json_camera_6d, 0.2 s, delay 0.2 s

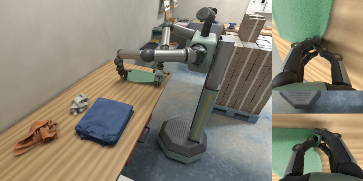R 200 -64 1442, -6 87 49, -31 45 -84, 0, tips 0 -7 145, 23 -1 144, 0 10 148, -23 -3 144. L -118 -130 1527, 13 49 86, -30 85 -44, 0, tips 0 3 142, 23 -4 144, 0 -14 147, -23 -4 144. Base. Camera 1635, 3 -83 -55
{"right": {"position": [0.200, -0.064, 1.442], "rotation": [0.949, 0.199, -0.245, -0.311, 0.448, -0.838], "gripper": 0.000, "thumb": [0.000, -0.007, 0.145], "index": [0.023, -0.001, 0.144], "middle": [0.000, 0.010, 0.148], "ring": [-0.023, -0.003, 0.144]}, "left": {"position": [-0.118, -0.130, 1.527], "rotation": [0.944, 0.202, -0.261, -0.303, 0.845, -0.440], "gripper": 0.000, "thumb": [0.000, 0.003, 0.142], "index": [0.023, -0.004, 0.144], "middle": [0.000, -0.014, 0.147], "ring": [-0.023, -0.004, 0.144]}, "base": [0.000, 0.000, 0.000]}

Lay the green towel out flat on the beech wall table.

{"right": {"position": [0.199, -0.064, 1.440], "rotation": [0.949, 0.199, -0.245, -0.311, 0.449, -0.838], "gripper": 0.000, "thumb": [0.000, 0.004, 0.140], "index": [0.023, -0.001, 0.145], "middle": [0.000, -0.002, 0.144], "ring": [-0.023, -0.002, 0.144]}, "left": {"position": [-0.118, -0.129, 1.524], "rotation": [0.944, 0.204, -0.259, -0.304, 0.844, -0.442], "gripper": 0.000, "thumb": [0.000, 0.000, 0.140], "index": [0.023, -0.005, 0.144], "middle": [0.000, -0.004, 0.144], "ring": [-0.023, -0.005, 0.144]}, "base": [0.000, 0.000, 0.000]}
